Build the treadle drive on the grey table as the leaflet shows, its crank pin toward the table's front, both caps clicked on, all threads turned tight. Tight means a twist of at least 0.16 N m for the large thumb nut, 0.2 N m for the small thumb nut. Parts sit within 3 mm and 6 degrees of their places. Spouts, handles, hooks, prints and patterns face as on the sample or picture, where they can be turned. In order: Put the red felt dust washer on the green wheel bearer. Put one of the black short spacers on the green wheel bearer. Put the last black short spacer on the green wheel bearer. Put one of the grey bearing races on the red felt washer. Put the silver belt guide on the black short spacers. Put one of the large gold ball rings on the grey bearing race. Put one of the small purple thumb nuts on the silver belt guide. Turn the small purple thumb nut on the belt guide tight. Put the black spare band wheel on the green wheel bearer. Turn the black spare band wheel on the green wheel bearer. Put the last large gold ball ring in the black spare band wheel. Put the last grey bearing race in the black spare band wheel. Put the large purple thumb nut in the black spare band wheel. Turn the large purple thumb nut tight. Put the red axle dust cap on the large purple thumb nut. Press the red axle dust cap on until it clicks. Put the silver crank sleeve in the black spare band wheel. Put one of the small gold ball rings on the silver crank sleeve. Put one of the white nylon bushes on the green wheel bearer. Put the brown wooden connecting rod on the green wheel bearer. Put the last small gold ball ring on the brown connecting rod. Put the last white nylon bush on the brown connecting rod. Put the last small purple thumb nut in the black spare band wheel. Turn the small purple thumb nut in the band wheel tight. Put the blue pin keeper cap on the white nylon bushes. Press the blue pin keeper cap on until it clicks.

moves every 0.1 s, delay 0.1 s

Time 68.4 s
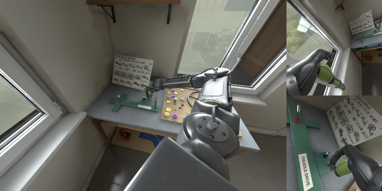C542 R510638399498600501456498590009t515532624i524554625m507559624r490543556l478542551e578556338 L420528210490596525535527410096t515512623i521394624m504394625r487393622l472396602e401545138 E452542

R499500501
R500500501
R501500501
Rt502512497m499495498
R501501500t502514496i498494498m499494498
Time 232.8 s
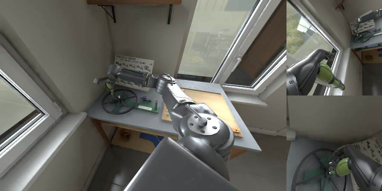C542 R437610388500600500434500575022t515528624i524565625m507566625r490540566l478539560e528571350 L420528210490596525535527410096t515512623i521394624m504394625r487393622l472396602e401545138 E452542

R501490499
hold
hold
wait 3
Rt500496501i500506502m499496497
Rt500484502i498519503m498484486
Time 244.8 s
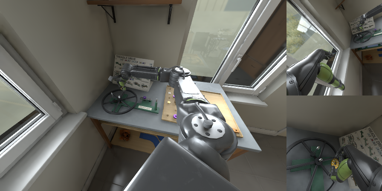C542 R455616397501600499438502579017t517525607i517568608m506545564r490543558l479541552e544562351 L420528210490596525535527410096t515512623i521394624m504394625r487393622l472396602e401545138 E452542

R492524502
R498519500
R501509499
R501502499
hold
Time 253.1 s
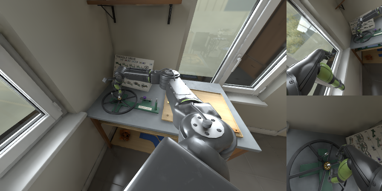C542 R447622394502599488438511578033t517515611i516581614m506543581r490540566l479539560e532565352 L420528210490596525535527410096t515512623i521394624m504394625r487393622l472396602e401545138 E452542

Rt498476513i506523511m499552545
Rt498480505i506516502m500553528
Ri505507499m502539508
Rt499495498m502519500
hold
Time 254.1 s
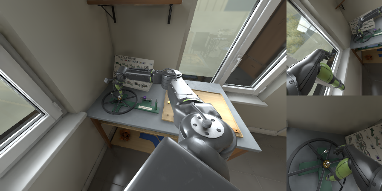C542 R452622394502599489439510579074t515504625i524591625m506594625r490540566l479539560e538565352 L420528210490596525535527410096t515512623i521394624m504394625r487393622l472396602e402545138 E452542

R544498501501502501500t500512499i500487500m500488500
R549499501501502500500t500513500i500487500m500488500
R551500501501502500500t500511500i500490500m500488500
R552499502501502500500t500503500i500495500m500495500
R552499502501502500500t500502500i500497500m500495500
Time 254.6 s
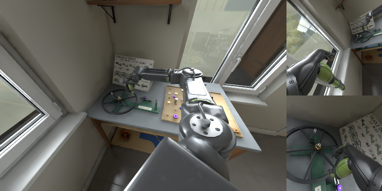C542 R478622396501600491442507581043t515519625i524575625m506577625r490540566l479539560e561561347 L420528210490596525535527410096t515512623i521394624m504394625r487393622l472396602e401546138 E452542

R552499501501502500500
R552499501501503500500t500510498i500494499m500494499r500500498l500500498
R552499502t500503500i500498500m500498500r501500500l500500499
R551499502501502500500t500499500i500501500r500500501l500500501
R552499502501503500500r500500501l500500501
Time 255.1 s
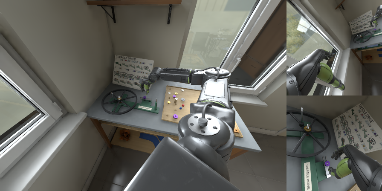C542 R504622397500600493446506584034t515524624i524571625m506573625r490540565l479539559e577557339 L420528210490596525535527410096t515512623i521394624m504394625r487393622l472396602e401546138 E452542

R552499501t500497500
R551500501501502499500
R551499502502503499500e522492478
R552499502e519493478
R551499502501502500500
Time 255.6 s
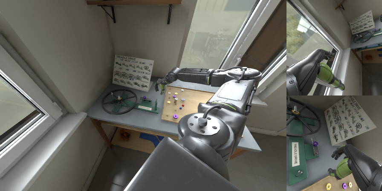C542 R533622398500600496450504586039t515520624i524574625m506574625r490540566l479539560e591550326 L420528210490596525535527410096t515512623i521394624m504394625r487393622l472396602e401546138 E452542

R551499502501503500500
R551499502501503500500
R551499502501502500500
R550500502502502500500
R550501501502504499500
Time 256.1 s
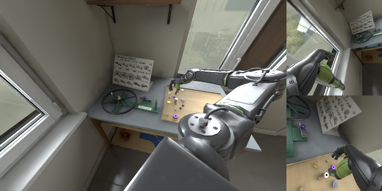C542 R564622400499600499454501589039t515520624i524574625m506574625r490540566l479539560e600547314 L420528210490596525535527410096t515512623i521394624m504394625r487393622l472396602e401545138 E452542

R549505501502504499500
R544513501
R535523501
R522531501
R511531501
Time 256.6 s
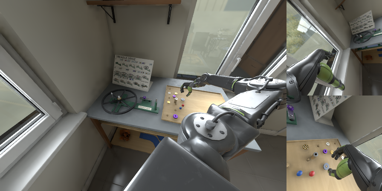C542 R585632401499600501457499590039t515520624i524574625m506574625r490540566l479539560e602554312 L420528210490596525535527410096t515512623i521394624m504394625r487393622l472396602e400545138 E452542

R504524500
R500514500
hold
R499500500
hold
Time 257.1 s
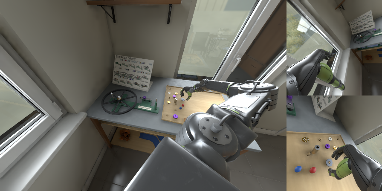C542 R587640401499600501457499590039t515520624i524574625m506574625r490540566l479539560e600558314 L420528210490596525535527410096t515512623i521394624m504394625r487393622l472396602e401546138 E452542

R499499500
hold
hold
R497499500
hold
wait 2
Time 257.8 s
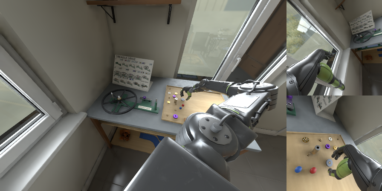C542 R586640401499600501457499590039t515520624i524574625m506574625r490540566l479539560e600558314 L420528210490596525535527410096t515512623i521394624m504394625r487393622l472396602e401545138 E452542

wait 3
R497505502499500499500
R495511505
R495514505
R498514501
R499511500500499500500
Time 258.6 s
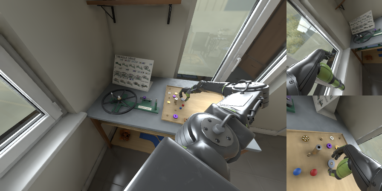C542 R585646403500600500457500590039t515520624i524574625m506574625r490540566l479539560e598560317 L420528210490596525535527410096t515512623i521394624m504394625r487393622l472396602e401545138 E452542

R499508500
hold
hold
hold
hold
R500499498
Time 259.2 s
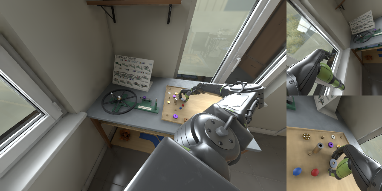C542 R585648403500600500457500590039t515520624i523573625m506574625r490540566l479539560e597562318 L420528210490596525535527410096t515512623i521394624m504394625r487393622l472396602e401545139 E452542

R500497498
R499496499i500500501
hold
hold
Ri500500499
Rt500505500i500493499m500495500
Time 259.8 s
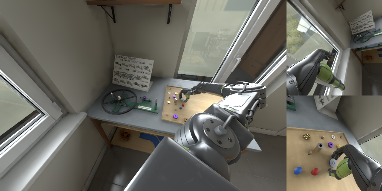C542 R585647403500600500456500590040t515520624i524574626m506574625r490540566l479539560e598561317 L420528210490596525535527410096t515512623i521394624m504394625r487393622l472396602e401545138 E452542

hold
Ri500495500m500495500
Rt500503500i500496500m500495500
Rt500503500i500496500m500495500
Rt500503500i500496500m500495500
Rt500501500i500501500m500500499
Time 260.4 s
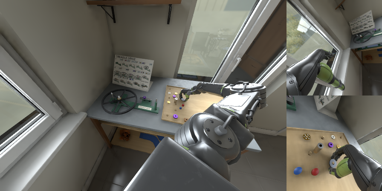C542 R585647403500600500456500590026t515525624i524566625m506567626r490540566l479539560e598561317 L420528210490596525535527410096t515512623i521394624m504394625r487393622l472396602e401545138 E452542

Rt500503500i500499500m500498499
Rt501508498i499497499m500496498r500500497l500500498
Rt501511497i499494498m500493498l501500497
Rr500500497
Rt500508498i500495499r500500497l501501497
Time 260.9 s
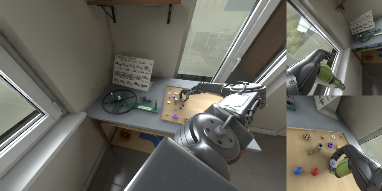C542 R585647403500600500456500590024t516527624i523565625m507567625r490540563l479539557e598561317 L420528210490596525535527410096t515512623i521394624m504394625r487393622l472396602e401545138 E452542

Rt500506499i500496500r500500497
Rl500500498
Rr500500497l500500498
Rm499495499l500500498
R499496499
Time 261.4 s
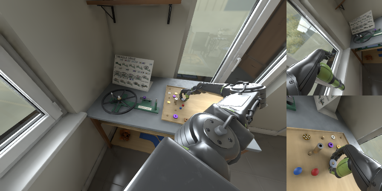C542 R585647403500600500456500590024t515526624i524564626m507566625r490540560l479540554e598561317 L420528210490596525535527410096t515512623i521394624m504394625r487393622l472396602e401545138 E452542

R499492499i499497499r500501498l500501498
R500486499
R500478500
R497467500t500508498r499501499l500501499
R495459500
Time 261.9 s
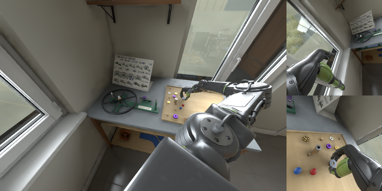C542 R585641402500600500456500590024t515526624i524564625m506566626r490541557l478541552e599558315 L420528210490596525535527410096t515512623i521394624m504394625r487393622l472396602e401545138 E452542

R487461500
R478468500t500509498i500496499m500495498r500502499
R464480500500498500500t501510498m500494498
R454491500500496500500t501511498i499495499
R447496500500495500500t500507498i499497499m500495498
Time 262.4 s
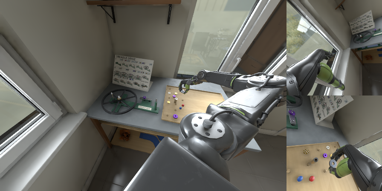C542 R573624402500600500455500589024t515527624i524564625m506566626r490543556l478542551e600548314 L420528210490596525535527410096t515512623i521394624m504394625r487393622l472396602e400545139 E452542

R446498499500496501500
R446499498500496501500e491501514
R446499498500496500500e489506517
R446499498500496500500
R447498499500497501500
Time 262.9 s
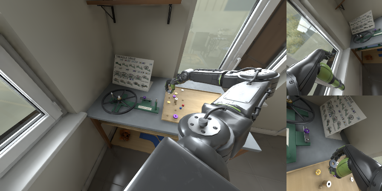C542 R545623401500600500447501585024t515526624i523564625m506566625r490543556l478542551e595549322 L420528210490596525535527410096t515512623i521394624m504394625r487393622l472396602e401545138 E452542

R446499499500497501500
R446499498500496500500
R445499498500496500500
R446499498500496500500
R447499498500496500500
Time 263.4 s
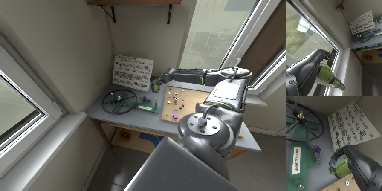C542 R515623400500600499442500581024t515526624i523564625m506566625r490543556l478542551e584554334 L420528210490596525535527410096t515512623i521394624m504394625r487393622l472396602e401545138 E452542

R447498498500496500500
R447499498500496500500
R447499498501497500500
R447499498501497500500e463508519
R447499498500496500500
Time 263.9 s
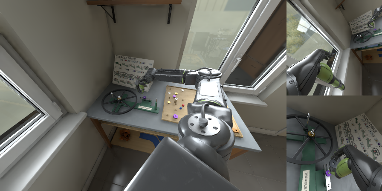C542 R489623399500600500437500577024t515526624i523564625m506566625r490543556l478542551e570560343 L420528210490596525535527410096t515512623i521394624m504394625r487393622l472396602e401545138 E452542

R447498498500496500500
R449499498500496500500
R453499498501496501500
R458499498501497501500
R469498498500498500500
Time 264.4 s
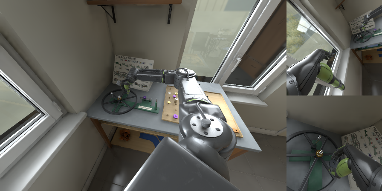C542 R459623397500600500430500572024t515526624i523564625m506566625r490543556l478542551e544564351 L420528210490596525535527410096t515512623i521394624m504394625r487393622l472396602e401545138 E452542

R480498499
R491499499
hold
hold
hold
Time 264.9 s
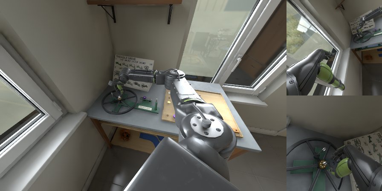C542 R451623397501600499430501571024t515526624i523564625m506566625r490543556l478542551e539565351 L420528210490596525535527410096t515512623i521394624m504394625r487393622l472396602e401545138 E452542

hold
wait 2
R502499500
hold
R502498499
hold
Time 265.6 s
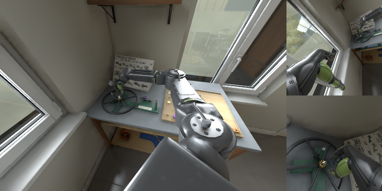C542 R451623397500600500430501571024t515526624i523564625m506566625r490543556l478542551e539565351 L420528210490596525535527410096t515512623i521394624m504394625r487393622l472396602e401545138 E452542

hold
hold
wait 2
R497502496
R493504492
R491505491501500501500
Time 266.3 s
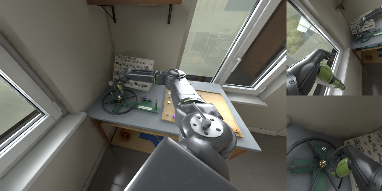C542 R451623397500600500430501571024t515526624i523564625m506566625r490543556l478542551e539565351 L420528210490596525535527410096t515512623i521394624m504394625r487393622l472396602e401545138 E452542

R492506492e496500500
R496507495
R498506498
R500505500
R500501501
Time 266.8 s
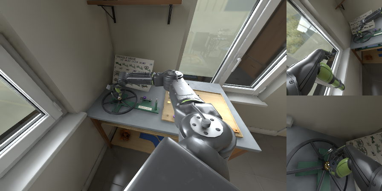C542 R447628393500600500430500571024t515526624i523564625m506566625r490543556l478542551e536567351 L420528210490596525535527410096t515512623i521394624m504394625r487393622l472396602e401546138 E452542

R501499502
R502499501
hold
R502499499
R502500498
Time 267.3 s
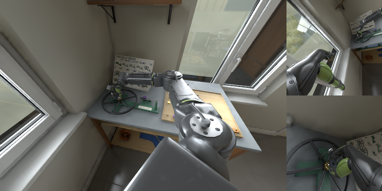C542 R447628394499600500430499571024t515526624i523564625m506566625r490543556l478542551e536567351 L420528210490596525535527410096t515512623i521394624m504394625r487393622l472396602e401546138 E452542

R501500498
hold
R499499499
R499499500
R499499501
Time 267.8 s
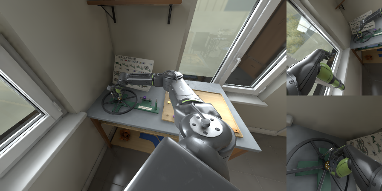C542 R447628394500600500430499571024t515526624i523564625m506566625r490543556l478542551e537567351 L420528210490596525535527410096t515512623i521394624m504394625r487393622l472396602e401546138 E452542

R500499501
R501500501
hold
R501500500
R501500499
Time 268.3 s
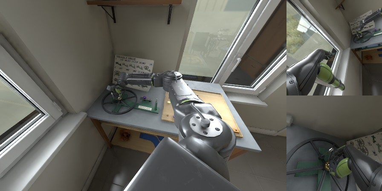C542 R447629394499600500430499571024t515525624i523563625m506565625r490543556l478542551e536567351 L420528210490596525535527410096t515512623i521394624m504394625r487393622l472396602e401546138 E452542

R501501498
hold
R501500499
hold
hold
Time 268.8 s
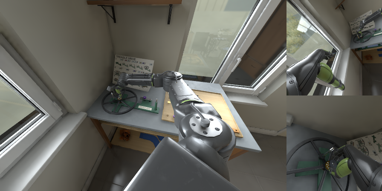C542 R447629394499600500430499571024t515525624i523563625m506565625r490543556l478542551e536568351 L420528210490596525535527410096t515512623i521394624m504394625r487393622l472396602e401546138 E452542

R501505500
R501512500
R501513499
R500509499
R500505499
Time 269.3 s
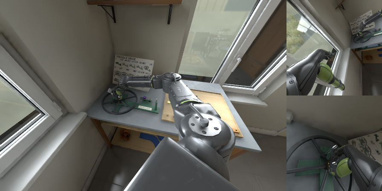C542 R447635394500600500430500571024t515525624i523563625m506565625r490543556l478542551e536570351 L420528210490596525535527410096t515512623i521394624m504394625r487393622l472396602e401546138 E452542

hold
hold
Rt500506499i500499499m500497499
Rt500502500i500499500m500499500
Rt500499500i500501500m500501500
Rt500497500i500503500m500503500
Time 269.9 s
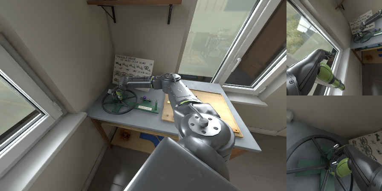C542 R447635394499600500430499571025t514525624i523564625m506566625r490543556l478542551e535570351 L420528210490596525535527410096t515512623i521394624m504394625r487393622l472396602e401546138 E452542

Rt500495500i500505500m500505500
Rt500491500i500511500m500511500r500498503l501498502
Rt501495500m500508500r500499503l501498505
Rr500498507l500499504
Rr500499504l500499503
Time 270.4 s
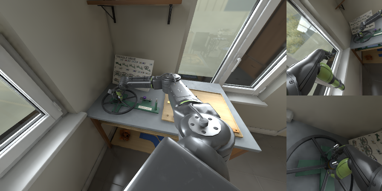C542 R447635394499600500430499571043t515517624i523575625m506576625r490542559l479540554e535570351 L420528210490596525535527410096t515512623i521394624m504394625r487393622l472396602e401546138 E452542

Rl500500502
Rr500500502
Rl500500502
R501497500r500500502
R501490500r500500502l500500502
R501480500l501500502
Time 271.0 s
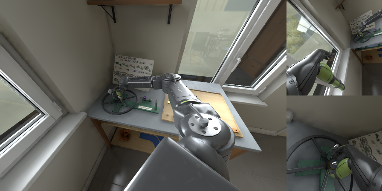C542 R447635394500600500430500571044t515517624i523576625m506576625r490541564l478539558e535570351 L420528210490596525535527410096t515512623i521394624m504394625r487393622l472396602e401546138 E452542

R501468499
R503459498r500499501
R512457496e514482502
R521461493e524480500
R534473489500498500500e536486496
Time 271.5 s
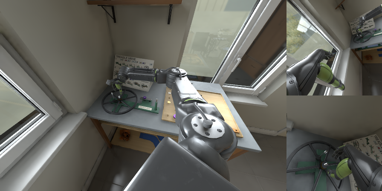C542 R452614392500600501430499571044t515517624i523576625m506576625r490540566l479539560e543561351 L420528210490596525535527410096t515512623i521394624m504394625r487393622l472396602e402546138 E452542

R543484485499496500500
R549493484499496500500
R550497484499496500500
R551499483499497499500
R550500483500497499500
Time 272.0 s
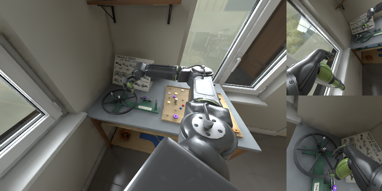C542 R475610385499600500425499566044t515517624i523576625m506576625r490540566l479539560e564558346 L420528210490596525535527410096t515512623i521394624m504394625r487393622l472396602e401546138 E452542

R550499484500497500500
R550499484499497500500
R549499483499497500500
R550499483499497500500
R550499484500497499500e532491462
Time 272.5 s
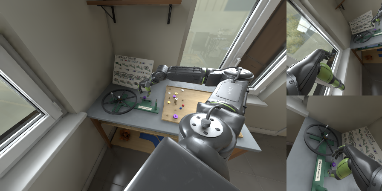C542 R506610375499600500421499562044t515517624i523576625m506576625r490540566l479539560e592551326 L420528210490596525535527410096t515512623i521394624m504394625r487393622l472396602e401546138 E452542

R550499484500497499500e531493458
R549499484499496500500
R550500484499496500500
R549503484499495499500
R549506484500494499500e515504460
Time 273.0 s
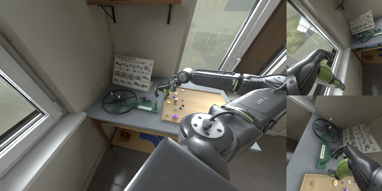C542 R531610367500600500418499557044t515517624i523576625m506576625r490540566l479539560e604547307 L420528210490596525535527410096t515512623i521394624m504394625r487393622l472396602e401546138 E452542

R547513485500495499500
R543522486
R535533489
R527541491
R517543495
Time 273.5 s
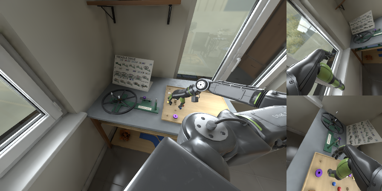C542 R555625360500600500415499552044t515517624i523576625m506576625r490540566l479539560e610552287 L420528210490596525535527410096t515512623i521394624m504394625r487393622l472396602e401546139 E452542

R508540498
R503530499
R501520499
R499509500
R499502500
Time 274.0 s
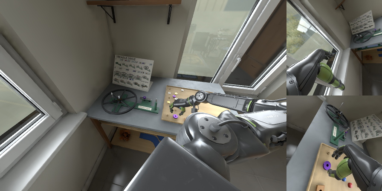C542 R558639359500600500415500552044t515517624i523576625m506576625r490540566l479539560e610557289 L420528210490596525535527410096t515512623i521394624m504394625r487393622l472396602e401546138 E452542

hold
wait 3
R498499501
R497499501
hold
hold
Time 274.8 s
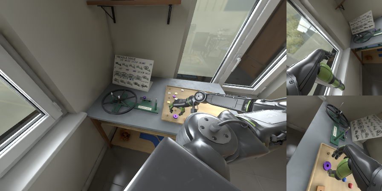C542 R557639359500600501415500552044t515517624i523576625m506576625r490540566l479539560e610557290 L420528210490596525535527410096t515512623i521394624m504394625r487393622l472396602e401546138 E452542

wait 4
R501506497499501500500
R503513494
R503515495
R501515498
R500513500
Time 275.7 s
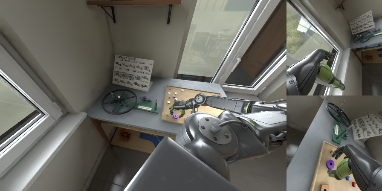C542 R558644357500600500415500553044t515517624i523576625m506576625r490540566l479539560e610559289 L420528210490596525535527410096t515512623i521394624m504394625r487393622l472396602e401546138 E452542

R499510500
hold
hold
R500502500499500499500
Ri501501501m501500501
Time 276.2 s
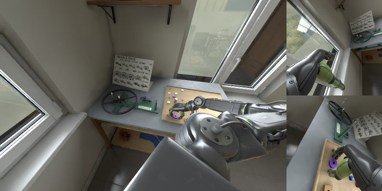C542 R558648358499600500415499553043t515517624i523575625m506576625r490540566l479539560e610561291 L420528210490596525535527410096t515512623i521394624m504394625r487393622l472396602e401546139 E452542

hold
Rt500505501i500497501m501496501
R501501499t500505500i500496500m500495500
R501500498i500495500m500494500
Rt500505500i500494500m500494500
